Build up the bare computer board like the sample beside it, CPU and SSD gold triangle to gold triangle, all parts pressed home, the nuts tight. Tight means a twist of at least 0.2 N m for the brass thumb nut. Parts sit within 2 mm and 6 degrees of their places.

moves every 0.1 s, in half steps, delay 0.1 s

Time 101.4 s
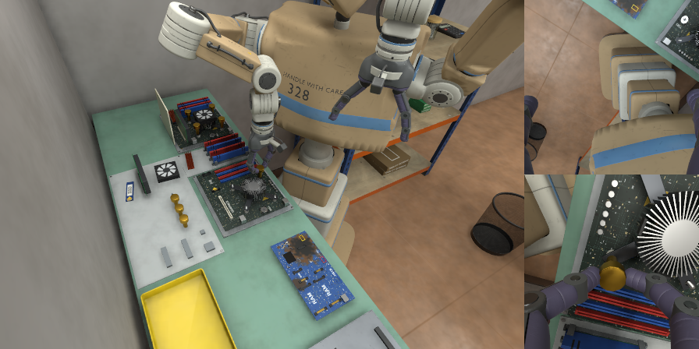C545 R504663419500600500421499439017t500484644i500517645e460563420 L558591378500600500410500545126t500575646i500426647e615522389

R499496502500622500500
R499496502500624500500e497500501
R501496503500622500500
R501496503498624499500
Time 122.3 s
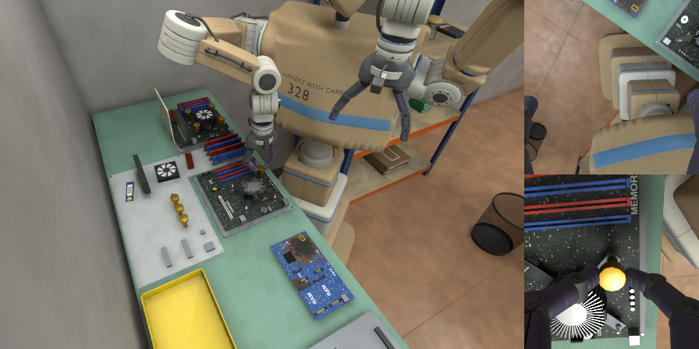C545 R503663419499600501596501526017t500484645i500517646e459566419 L558591378500600500410500544126t500575646i500426647e616522389

R504496501498622499500
R504496501498620499500
R504496501500622500500
R502496501500616500500e497500501
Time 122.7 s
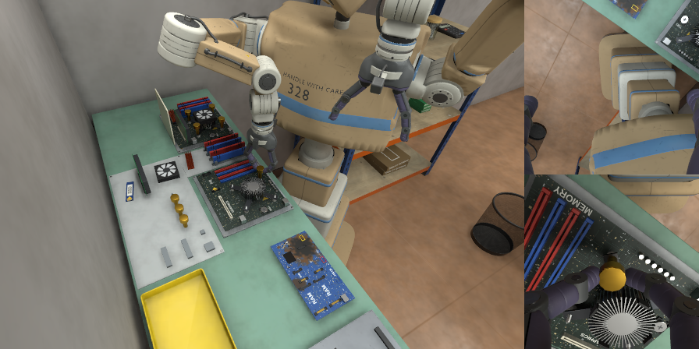C545 R504663419499600500582501442017t500484645i500517646e458567419 L558591378500600500410500544126t500575646i500426647e615522389

R502496501500574500500
R502496501498528499500
hold
R502496501500502500500
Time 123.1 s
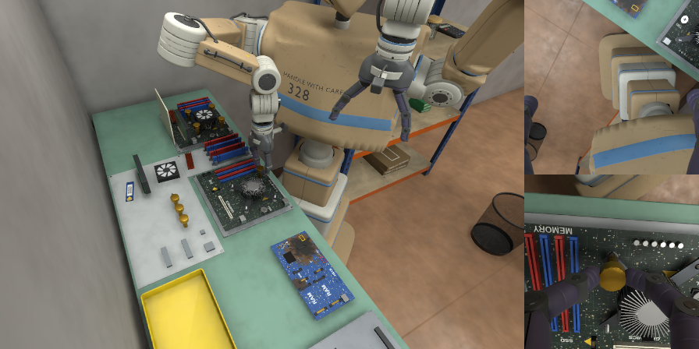C545 R504663419500600500550500413017t500484645i500517646e458567419 L558591378500600500410500544126t500575646i500426647e615522389

hold
hold
hold
hold
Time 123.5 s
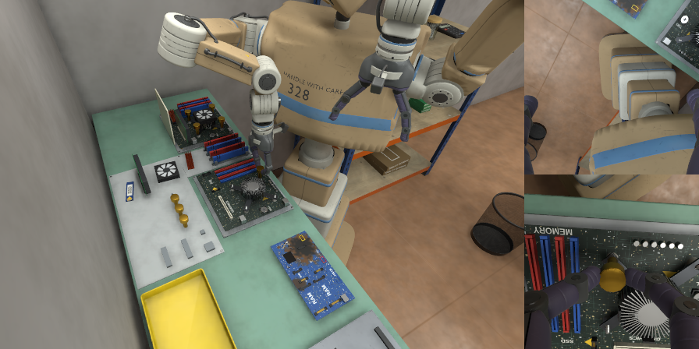C545 R504663419500600500550501413017t500484645i500517646e458567419 L558591378500600500410500544126t500575646i500426647e615522389

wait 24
Rt500527486i500462478
Rt500510496i500485495
R500494500t500499500i500501500
Rt500497500i500503500
Rt500496500i500505500
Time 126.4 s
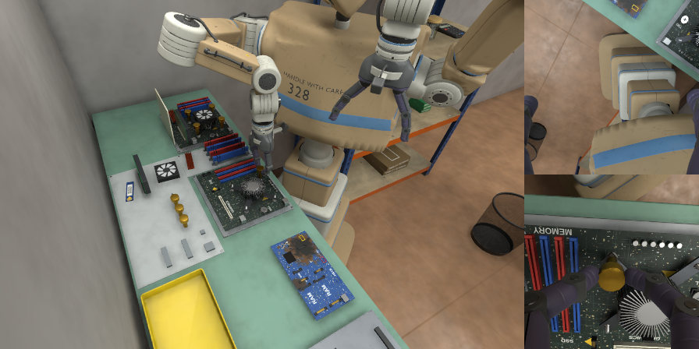C545 R504663419500600500550500413021t500481646i500518646e458567419 L558591378500600500410500544126t500575646i500426647e615522389

hold
Ri500502500
Rt500499500i500501500
R501496503t500496500i500503500
R501484503i500504500
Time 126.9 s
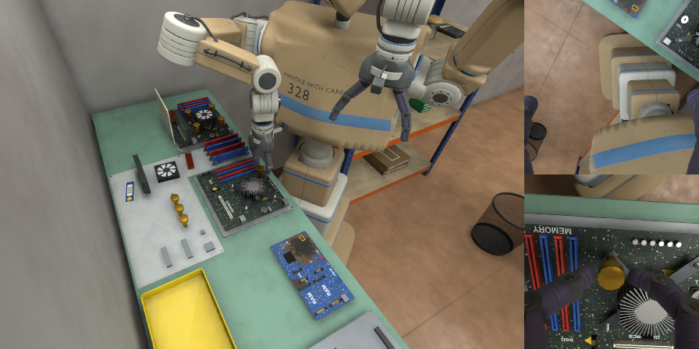C545 R504663419500600500549500413028t500478646i500522646e458567419 L558591378500600500410500544126t500575646i500426647e615522389

R494474500500494500500
R468472488500466500500
R439478475500432500500t500499500
R414488465500408500500
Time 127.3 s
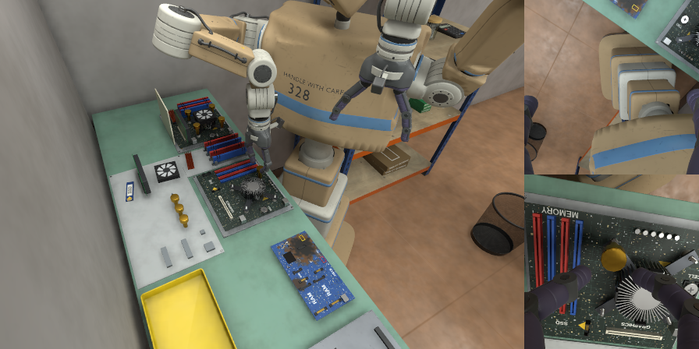C545 R500658417500600500563500423035t500474646i500526646e455564422 L559591378500600500410500544126t500575646i500426647e615522389

R403494462500396500500e433496553
R398496458500390500500e442494553
R400496459499388502500
R404498460499390502500
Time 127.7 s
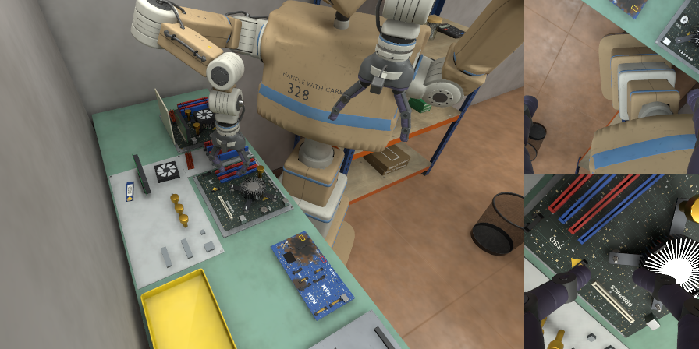C545 R479658408500600501599500486036t500473646i500526646e441563433 L558591378500600500410500544126t500575646i500426647e616522388

R404498460499388502500
R400498459499388502500
R400498459497388501500e493490515
R406504460497392501500e497502503
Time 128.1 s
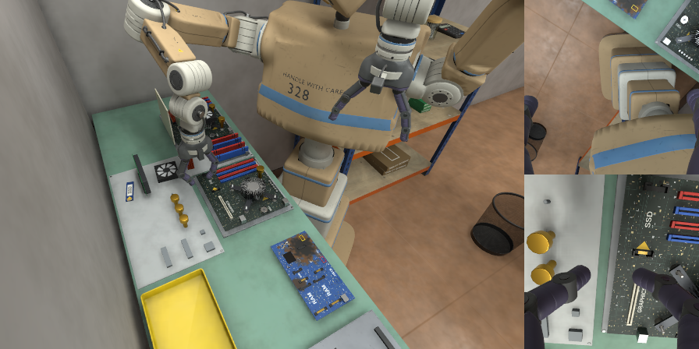C545 R458658399500600501579499562036t500473646i500526646e434563440 L558591378500600500410500544126t500575646i500426647e616522389

R417514464499404502500e494526494
R444524477499436502500e493540487
R472528489499464502500e495534490
R493516496
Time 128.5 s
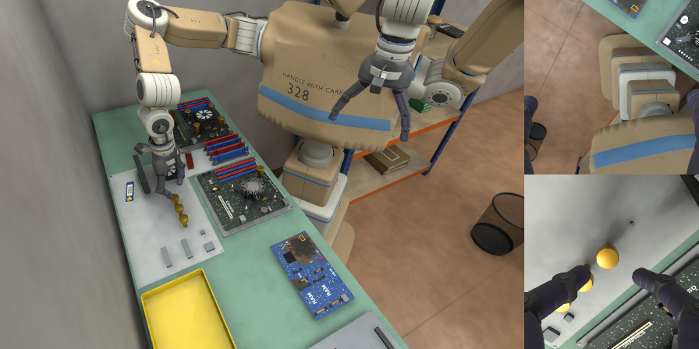C545 R442662393501600501532499595036t500473646i500526646e433567441 L558591378500600500410500544126t500575646i500426647e616522389

hold
R504498501
hold
hold
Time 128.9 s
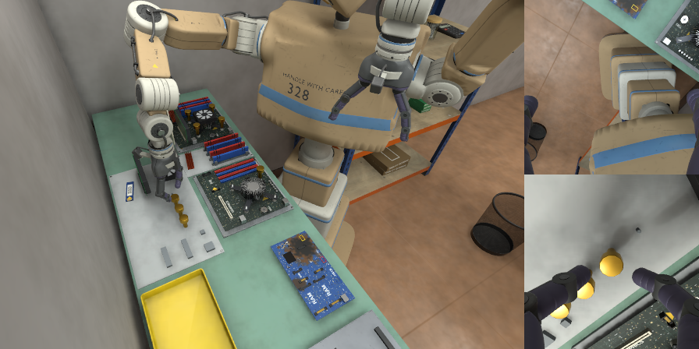C545 R442663392500600501529500596036t500473646i500526646e432569440 L558591378500600500410500544126t500575646i500426647e616522389

hold
R504498501
hold
R504498501500498500500
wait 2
R499508502
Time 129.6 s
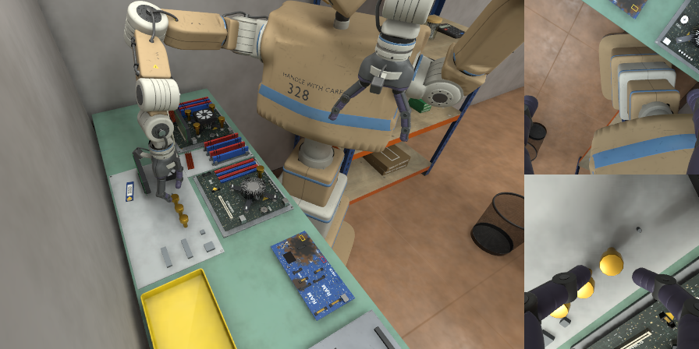C545 R442664392500600501528500596036t500473646i500526646e433569440 L558591378500600500410500544126t500575646i500426647e616522389

R499520502498500499500
R499526502
R502524501t500506500i500494500
R502514501t500501500i500498500
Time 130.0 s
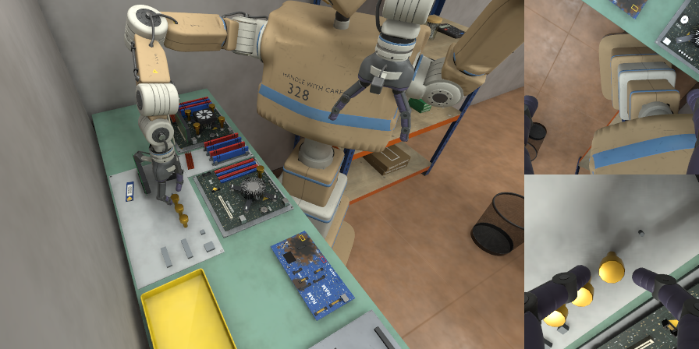C545 R442668392500600500528500596036t500473646i500526646e432572440 L558591378500600500410500544126t500575646i500426647e616522389

Rt500505499i500492498
Rt500505500i500495500
Rt500504500
Rt500504500i500497501
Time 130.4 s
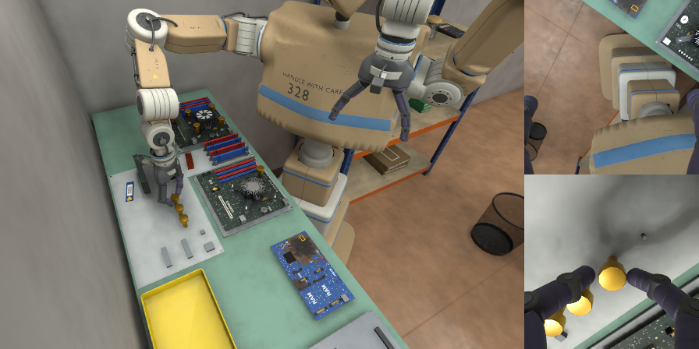C545 R442670392500600500528500596024t500479646i500520646e432573439 L558591378500600500410500544126t500575646i500426647e616522389

Rt500501500i500499500
Rt500506498i500491497
Rt500510496i500484494
Rt500512495i500481492
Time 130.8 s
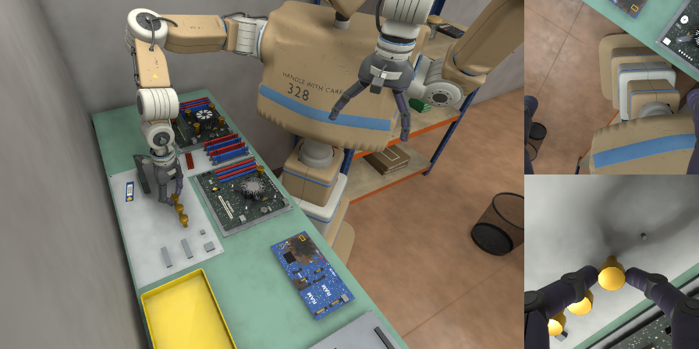C545 R442670392500600500528500596021t500481646i500519646e432573439 L558591378500600500410500544126t500575646i500426647e616522389

hold
Rt500512496
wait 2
R501480503
R505464504499496502500
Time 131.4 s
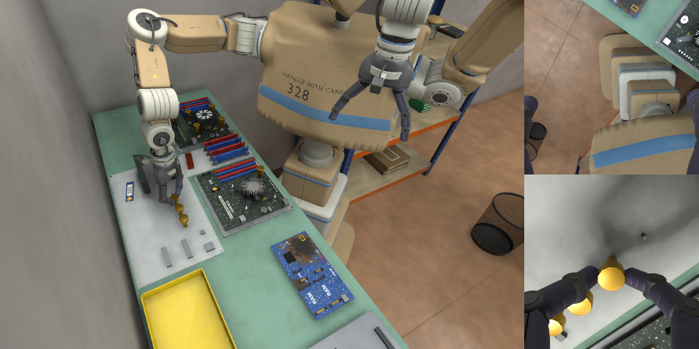C545 R442670392500600500528500596019t500482646i500517646e432573439 L558591378500600500410500544126t500575646i500426647e616522389

R519450508499470502500
R534444513500440500500
R551454518500414500500
R562472523502394501500e518462497
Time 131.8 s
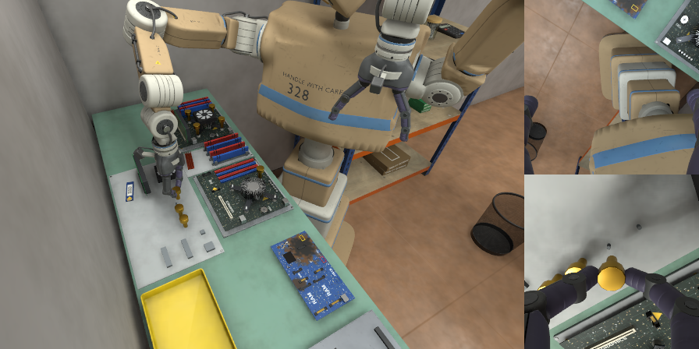C545 R445661393500600499507501600019t500482646i500517646e432567441 L558591378500600500410500544126t500575646i500426647e616522389

R566486524502384501500e522468490
R566492524502384501500e523476486
R566496524500382500500e523480486
R564496524500384500500
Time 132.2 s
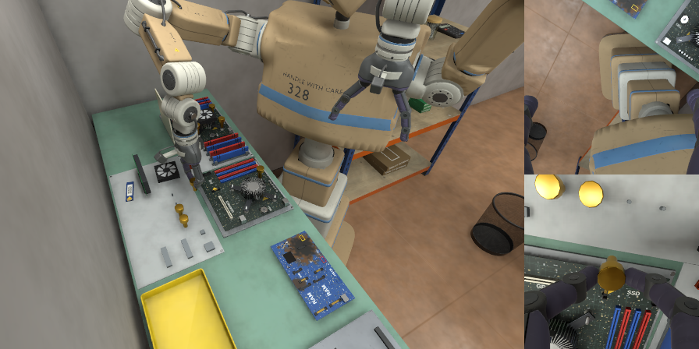C545 R458657398499600500432500573019t500482646i500517646e436560440 L558591378500600500410500544126t500575646i500426647e615522389

R563496526502384501500
R566496524502382501500
R566498524501384498500
R562500523501388498500
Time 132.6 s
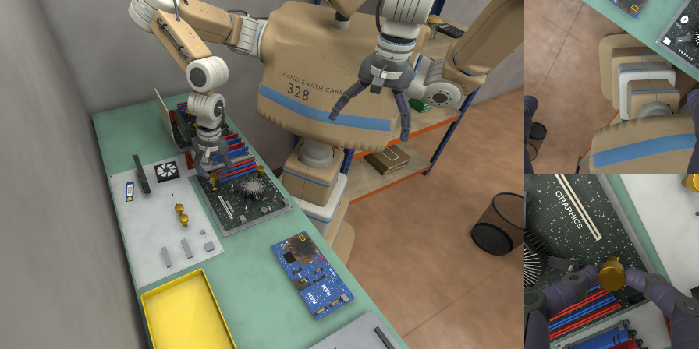C545 R472657403499600500400499496019t500482646i500517646e442556437 L558591378500600500410500544126t500575646i500426647e615522389

R550506520500410500500e530492478
R534512513500442500500
R517508507500470500500
R505502504
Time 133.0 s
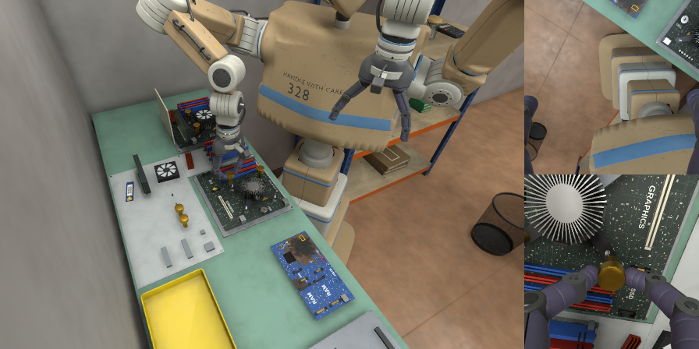C545 R482659407499600499424499435019t500482646i500517646e448554432 L558591378500600500410500544126t500575646i500426647e615522389

R501498503501500498500
hold
hold
hold
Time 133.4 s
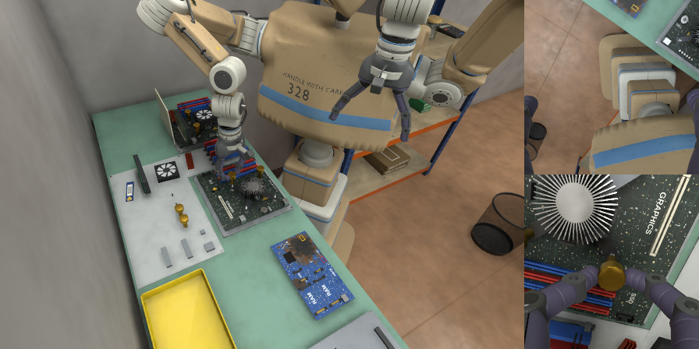C545 R483659407500600499426500432019t500482646i500517646e448555432 L558591378500600500410500544126t500575646i500426647e615522389

hold
R499498502
hold
hold
R499496502
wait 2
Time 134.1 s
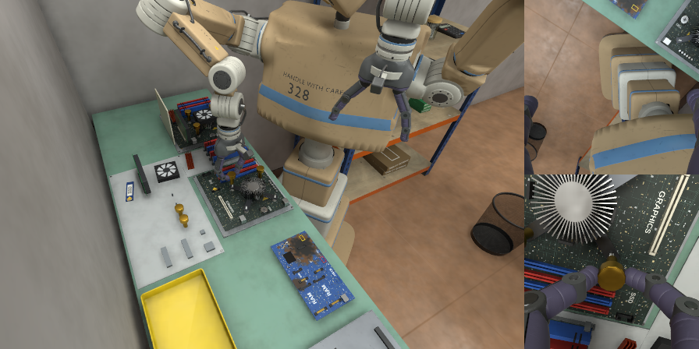C545 R482659407500600500426500433019t500482646i500517646e447555432 L558591378500600500410500544126t500575646i500426647e615522389

R502498501502482501500
R502498501502466501500
R501498503502460501500
R501498503502464501500
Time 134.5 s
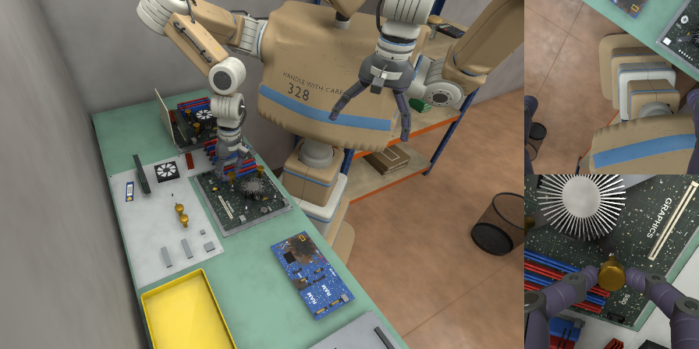C545 R482659407500600501438500422019t500482646i500517646e448555432 L558591378500600500410500544126t500575646i500426647e615522389

R502502501502476501500
R502506501
R501508503
R501508503
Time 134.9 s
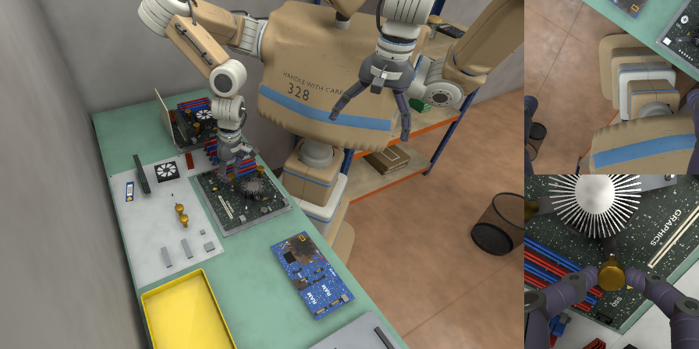C545 R482661407500600502450501414019t500482646i500517646e449555431 L558591378500600500410500544126t500575646i500426647e615522389

R501508503
R501508503
hold
hold
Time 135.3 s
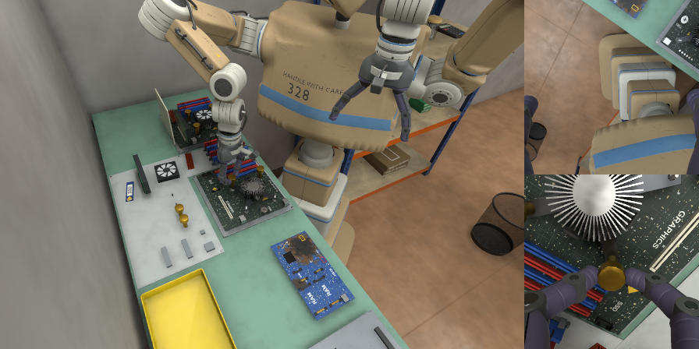C545 R483663407500600502450501414019t500482646i500517646e449557430 L558591378500600500410500544126t500575646i500426647e615522389

R499500502500548500500t500515494i500479491
R499500502500598500500t500520491i500472486e494508500
R499500502499620502500i500471486
R499500502499620502500t500520491
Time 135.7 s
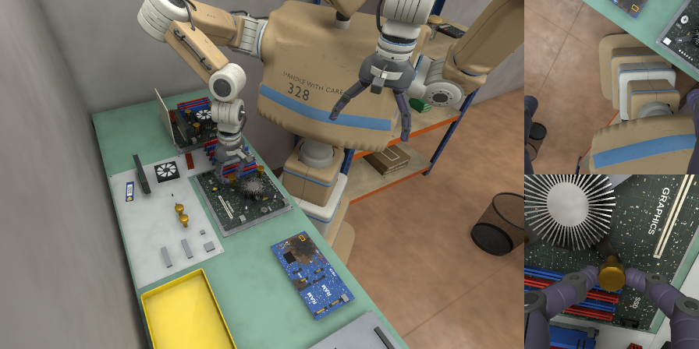C545 R483663407500600502417501444018t500482645i500517646e448558430 L558591378500600500410500544126t500575646i500426647e615522388

R501500504499620502500
R501500504500620500500
R501500504498622499500e491510503
R501500504499620502500
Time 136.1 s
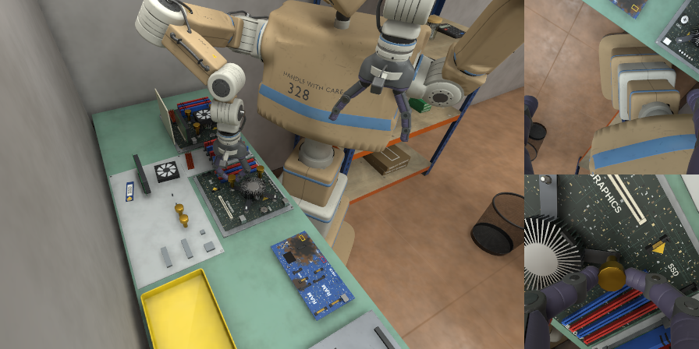C545 R483663407501600501404501528018t500483645i500517646e445560430 L558591378500600500410500544126t500575646i500426647e615522388

R501500503499620502500
R503500503500620500500
R503500503498622499500e494510500
R503500503500620500500
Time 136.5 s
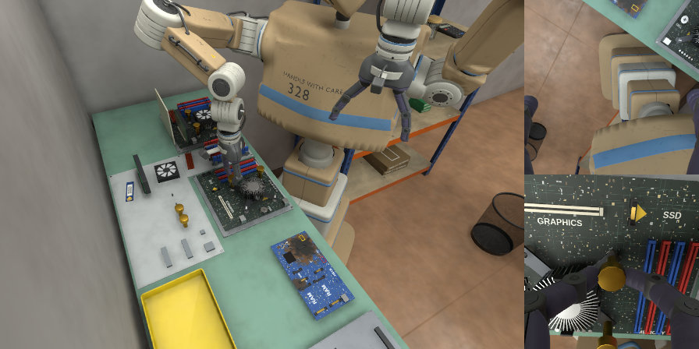C545 R483663407501600500460501592018t500483645i500517646e444562431 L558591378500600500410500544126t500575646i500426647e616522388

R503500503500622500500
R503500503500622500500
R504500501500620500500e501508496
R504500501500620500500
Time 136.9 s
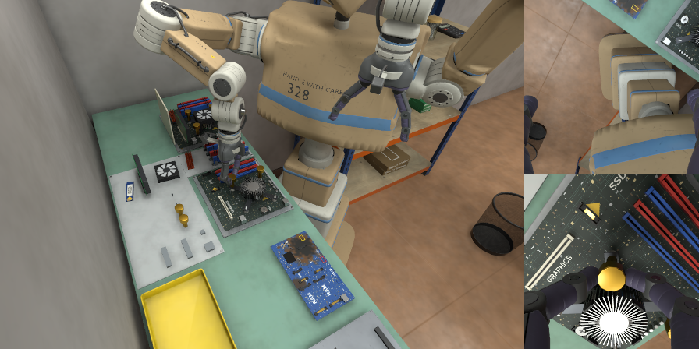C545 R482663407500600499546501589018t500483645i500517646e443565431 L558591378500600500410500544126t500575646i500426647e615522389

R504500501499620502500
R504500501499620502500
R502500501498620499500e501508496
R502500501498622499500
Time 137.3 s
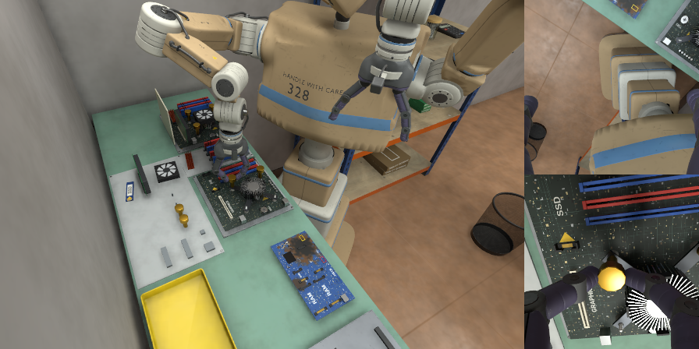C545 R483663407498600499598502521018t500482645i500517645e443566430 L558591378500600500410500544126t500575646i500426647e615522389

R502500501500620500500
R502500501500620500500
R500500500497618501500
R500500500497620501500e501506498
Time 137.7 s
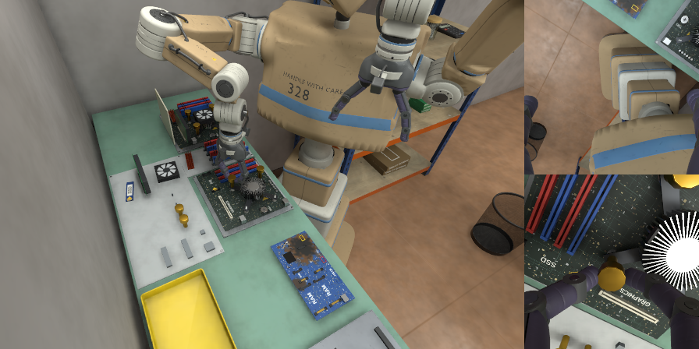C545 R483663407498600501579502439018t500483645i500517645e443568429 L558591378500600500410500544126t500575646i500426647e615522388

R500498500500620500500
R500498500500616500500
R500500500500572500500
R500500500500528500500
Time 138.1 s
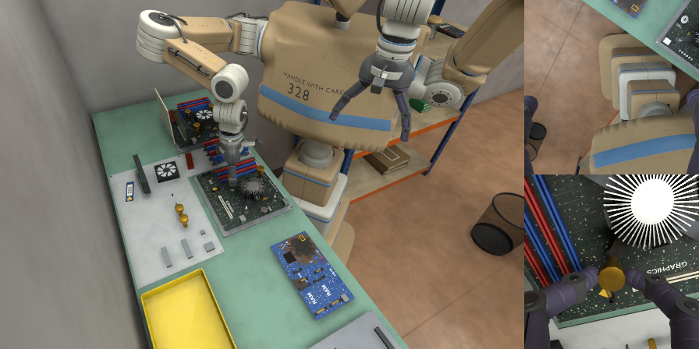C545 R483663407498600502509502400018t500482645i500517645e442570429 L558591378500600500410500544126t500575646i500426647e615522389

hold
hold
R499498502498496499500t500516494i500477490
R501496503496490499500t500505498i500492497
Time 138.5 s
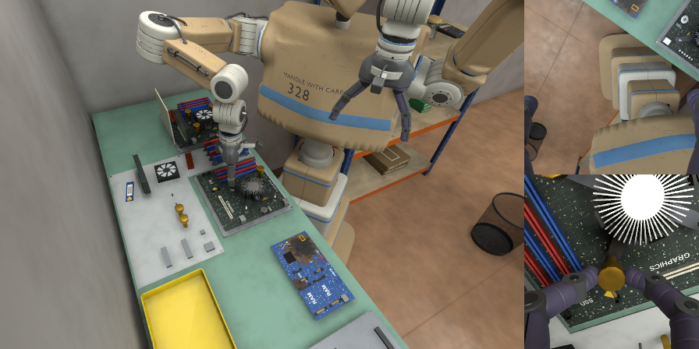C545 R483663407499600502504502400018t500482645i500517645e442571429 L558591378500600500410500544126t500575646i500426647e615522389

R501496503496464499500t500499500i500501500
R501496503498432499500t500497500i500503500
R501496503500404500500t500496500i500504500e502490501
R501496503502388501500
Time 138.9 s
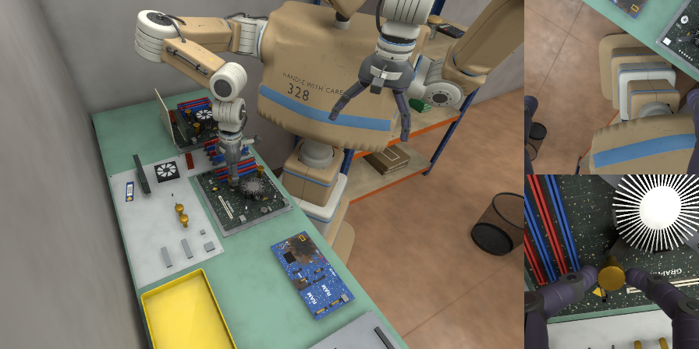C545 R483663407499600500537500407024t500479646i500520646e441570430 L558591378500600500410500544126t500575646i500426647e615522389

R502498501502380501500
R500498500500380500500t500498500i500502500e506490500
R499498502501378498500i500502500
R501498503503378499500i500502501
